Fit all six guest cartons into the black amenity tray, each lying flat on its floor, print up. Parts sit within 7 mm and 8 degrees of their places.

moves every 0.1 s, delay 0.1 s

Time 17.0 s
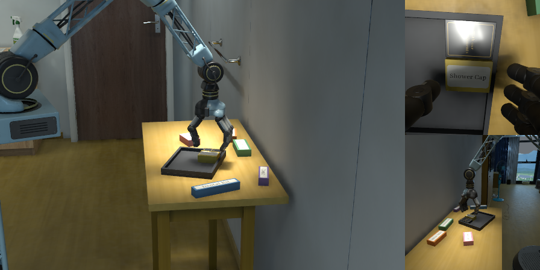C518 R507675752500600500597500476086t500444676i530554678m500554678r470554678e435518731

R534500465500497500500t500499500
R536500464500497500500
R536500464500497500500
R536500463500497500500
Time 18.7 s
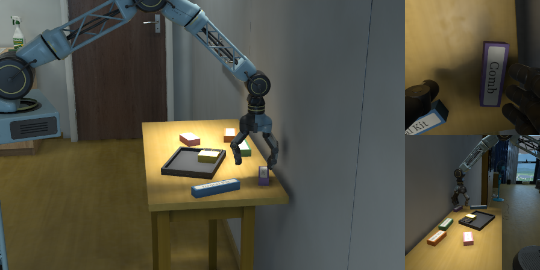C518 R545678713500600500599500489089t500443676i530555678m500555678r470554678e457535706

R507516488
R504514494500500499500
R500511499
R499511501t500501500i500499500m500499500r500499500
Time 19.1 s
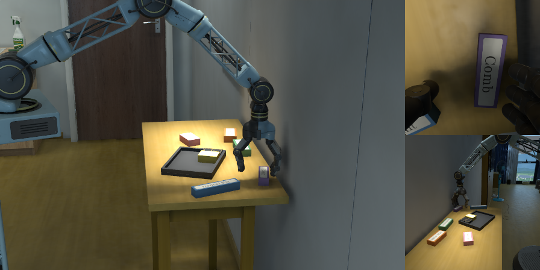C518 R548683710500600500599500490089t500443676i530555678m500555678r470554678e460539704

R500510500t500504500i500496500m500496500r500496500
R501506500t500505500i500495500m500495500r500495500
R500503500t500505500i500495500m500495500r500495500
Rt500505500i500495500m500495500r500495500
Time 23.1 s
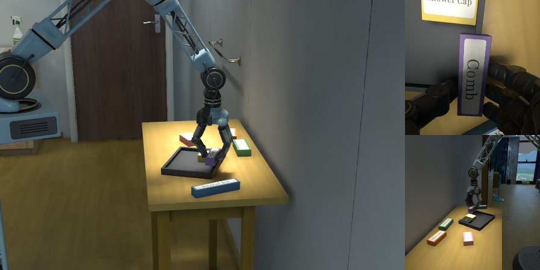C518 R507675725500600500598500479032t500470676i530526678m500525679r470525678e439514714

R489500503
hold
hold
R500499500
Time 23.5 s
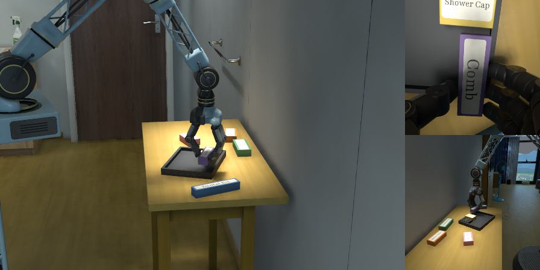C518 R502675727500600500598500478032t500470676i530526678m500525679r470525678e437511716

hold
hold
R502502503
R504505505500501499500
R503504505
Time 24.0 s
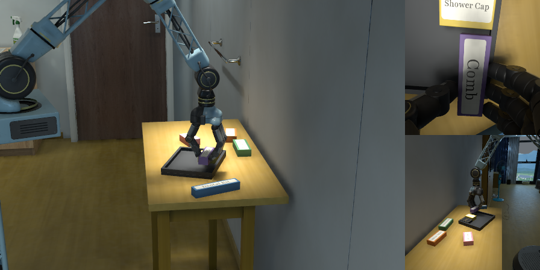C518 R503675728499600500598501478032t500470676i530526678m500525679r470525678e437512716

R500503502
R499504500
R500508499
R500513500
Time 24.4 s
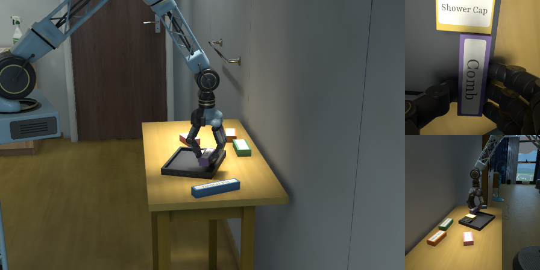C518 R503677728500600500597500477032t500470676i530526678m500525679r470525678e438513718

R500514500
R500511500
R500507499
R502505499
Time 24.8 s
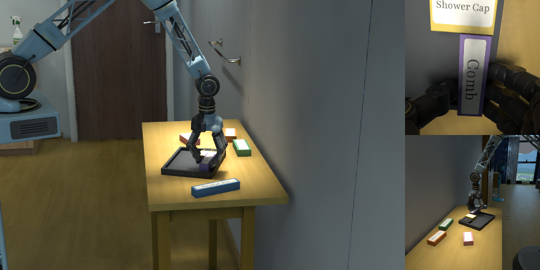C518 R503682728500600500597500477032t500470676i530526678m500525679r470525678e440516718

R503504499t500505499i500497500m500496499r500498499
R503503499t500502500i500499500m500499500r500499500
R501502500t500499500i500501500m500501500r500501500
R500501500
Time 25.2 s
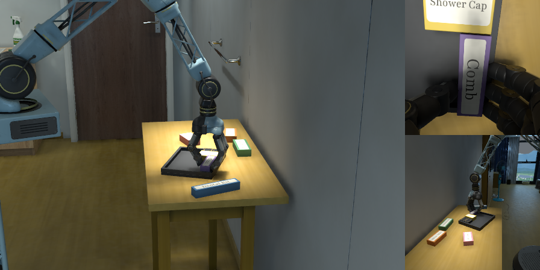C518 R504684728500600500597500477033t500470677i530527679m500526679r470526678e442518718

Rt500499500i500501500m500501500r500501500
Ri500501500m500501500r500501500
R500500500t500497500i500503500m500503500r500503500
Rt500496500i500504500m500503500r500504500
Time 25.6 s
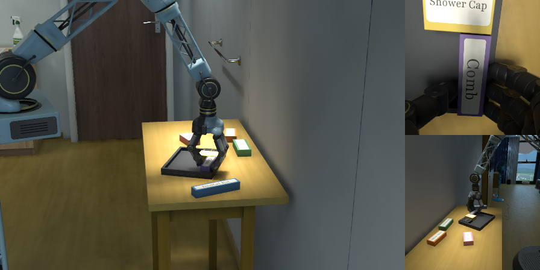C518 R504684728500600500597500477036t500468677i530528678m500527679r470527678e442518718

Ri500503500r500503500
Rt500500499m500503500r500502500
Rm500502499
Rm500501499
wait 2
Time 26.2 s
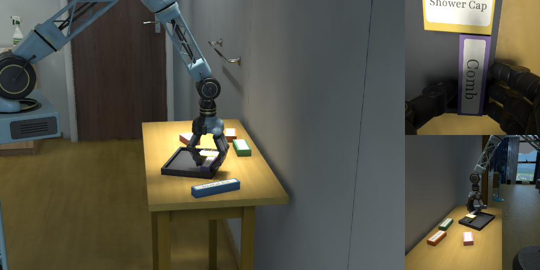C518 R504684728500600500597500477041t500467676i530531679m500531678r470531678e442518718

hold
R500493500
R500485500
R500479500
R500478499t500498500i500501500m500502500r500502500
R501486496499503500500t500497500i500503500m500503500r500503500
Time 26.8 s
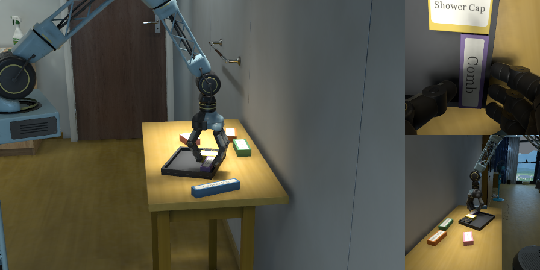C518 R504679728500600500597500477041t500467676i530531679m500531678r470531678e439515717

R501494491500507500500r500503500
R502499482500512500500
R504500473500516500500
R504500469500518500500
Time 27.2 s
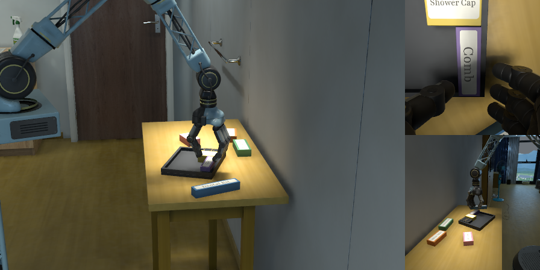C518 R505675724501600500595499468047t500464676i530534679m500534678r470534678e437512716

R504500469500518501500
R505500468500517500500
R505500468500517500500
R504500469500517500500
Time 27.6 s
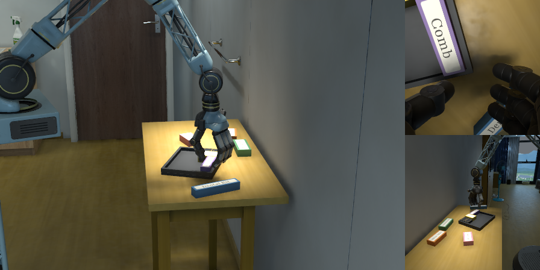C518 R507675711500600500583500445047t500464676i530534679m500534678r470534678e439512712

R505500468499517500500
R505500468499517500500
R505500469500517500500
R504501472500517500500
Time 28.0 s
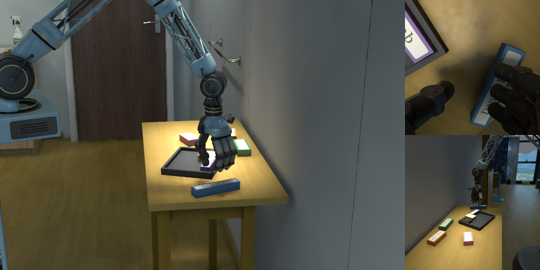C518 R509675698500600500567500426047t500464676i530534679m500534678r470534678e441513708

R503503475500517500500
R502506483500513500500
R501508489500509500500
hold
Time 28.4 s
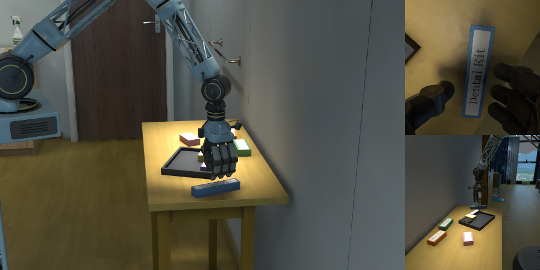C518 R510677687500600500548500412047t500464676i530534679m500534678r470534678e443515705

hold
hold
R500500500
R501502500
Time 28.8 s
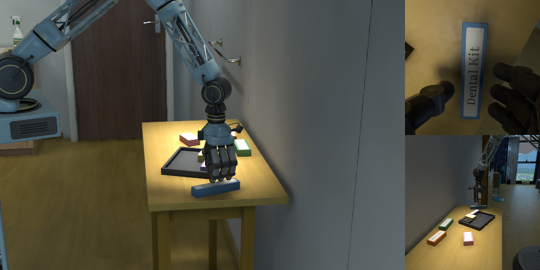C518 R510678686500600500545500410047t500464676i530534679m500534678r470534678e444516705

R501509500500501500500
R501516500
R501520500
R500519500500500499500t500502500i500497500m500498500r500498500
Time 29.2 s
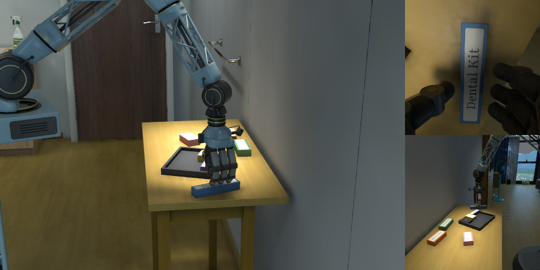C518 R511682686500600500544500410047t500464676i530534679m500534678r470534678e446518705

R499514501t500505500i500494500m500495500r500494500
R499509501
Rt500505500i500494500m500495500r500494500
Rt500505500i500494500m500495500r500494500
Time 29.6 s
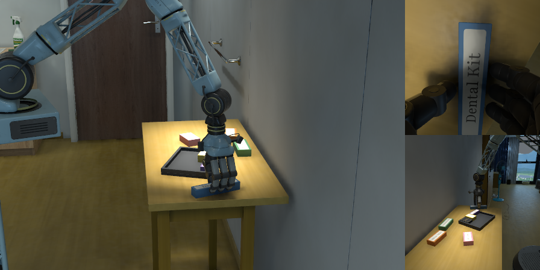C518 R511688686500600500544500410040t500467676i530530679m500530678r470530678e449522704

Rt500505500i500494500m500495500r500494500
R500500500t500499500i500498499m500495500r500499499
Rt500501500i500498499m500499500r500498499
Rt500504499i500497499r500497499
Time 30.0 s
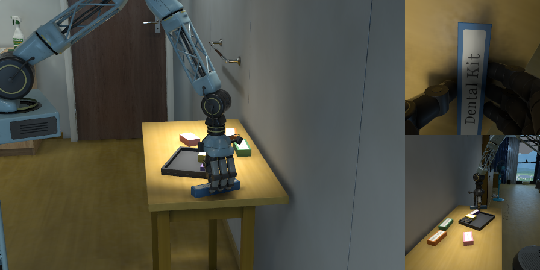C518 R511688686500600500544500410034t500469676i530526679m500526678r470526679e449522704

R500499500t500508498i500496499m500499499r500496499
R500494500m500498499
R499487501i500496499
R497478506500497500500r500496499
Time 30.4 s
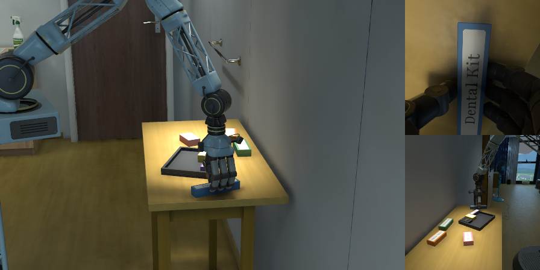C518 R511687686500600500544500410033t500470676i530525678m500526678r470525678e449522704

R494472514499493500500
R489473527499489500500
R482479539500487501500
R480489546500485501500
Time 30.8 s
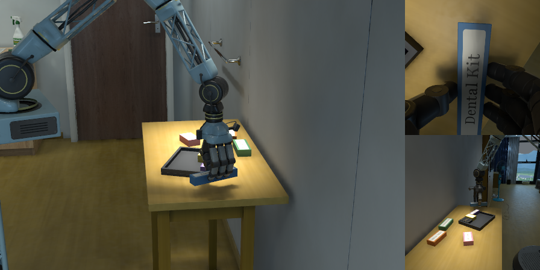C518 R508677692501600499552499414033t500470676i530525678m500526678r470525678e442514708

R479496548500485500500
R479500549500485500500
R479500548500485501500
R479500548500485501500
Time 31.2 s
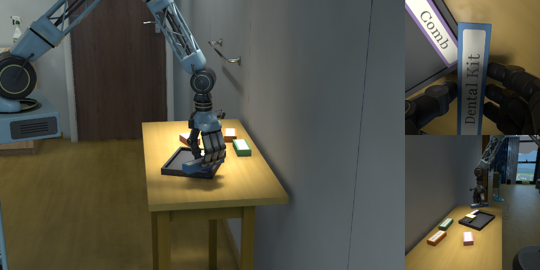C518 R500674712501600500569499427033t500470676i530525678m500526678r470525678e434509716

R479500548500486501500
R479500548501486500500
R479500548501485500500
R479500547500485500500
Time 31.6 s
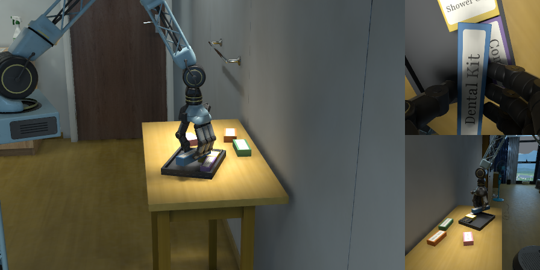C518 R490674732500600500583500444033t500470676i530525678m500526678r470525678e429508725

R479501547500485500500
R481506544500485500500
R484511537500486501500
R489512526501489501500
